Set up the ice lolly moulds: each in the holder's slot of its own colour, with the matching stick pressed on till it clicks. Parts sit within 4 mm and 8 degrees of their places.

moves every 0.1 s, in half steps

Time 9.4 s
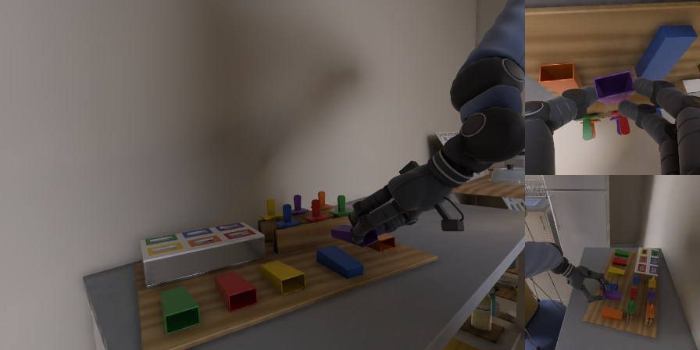C506 R553544390457567560412485454031t500472675i515534678m485518675e660423414

R484446494514478477500i500483496e494508501
R485448496515480476500e452484504
R478440495519474471500e410444505
R464434496526460456500e374414499
R453430500532448443500e359396494
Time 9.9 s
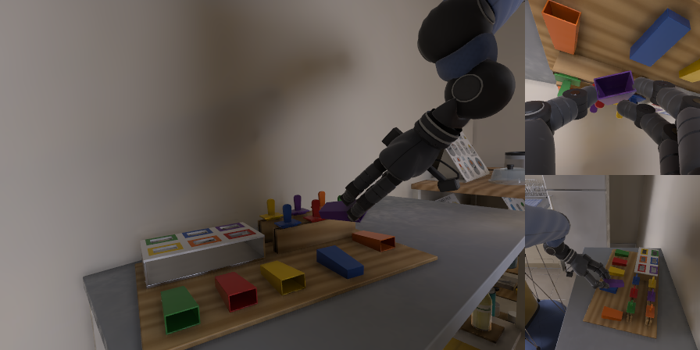C506 R547529389458569559430517430031t500472676i515534678m485517675e645414415

R434426505537440434500
R420432506541434430500
R410440508539432428500e385410469
R407452508535432430500e400422466
R407464511531436435500e418438468
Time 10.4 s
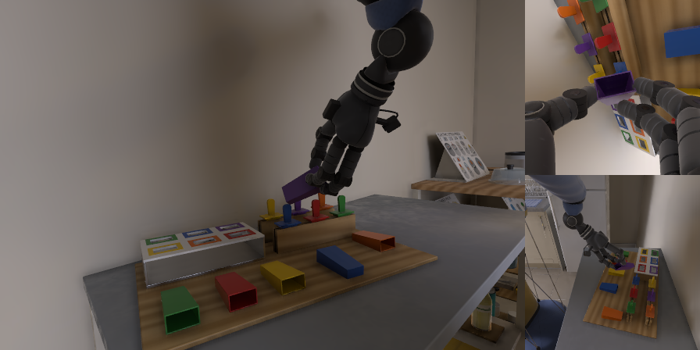C506 R526515392467573560505565424031t500472676i515534678m485517675e614389408

R412476512528438438500e423456467
R412482515526438441500e430466468
R416488516523440444500e439472470
R421494517522442448500e448490475
R421500520521440447500e453502479
